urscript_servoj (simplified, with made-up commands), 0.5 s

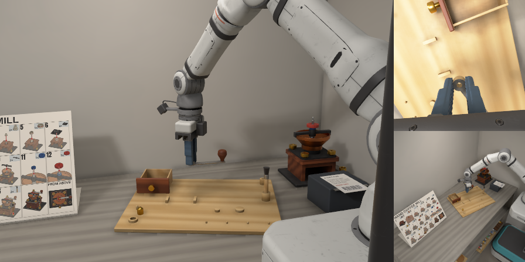R joints -21 46 87 0 47 -35, 633 218 125, 1 1 -100, 82 -57 0, 16. Torso joints 512. Base. Camera -391 449 488, 94 -23 -26, -25 -97 -3
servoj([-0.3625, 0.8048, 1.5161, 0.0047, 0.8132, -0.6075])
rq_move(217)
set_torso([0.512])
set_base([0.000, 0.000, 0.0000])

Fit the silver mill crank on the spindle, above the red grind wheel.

servoj([-0.1740, 0.7072, 1.5684, -0.0012, 0.8604, -0.8378])
rq_move(232)
